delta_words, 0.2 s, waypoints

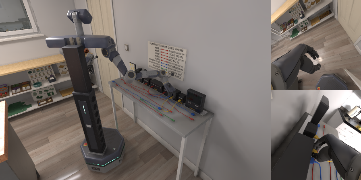R 304 775 1204, 12 99 4, 47 -2 -88, 11, tips 15 33 125, 23 59 126, 6 59 125, -10 43 56, -22 42 51. L -568 725 1758, 21 98 -8, 74 -21 -64, 23, tips 15 -28 124, 23 -66 125, 6 -66 125, -10 -40 66, -21 -39 60. Base. Camera 835, -2 49 87, 100 5 0

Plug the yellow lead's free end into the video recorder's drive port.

R right 7 away 8 tipaway 1 ccw 1 tipright 2 close 11t504535484i497483493m499486493r500500500l500500500 L right 1 tipaway 0t500500500m500500500r500500500l500500500 B500500500
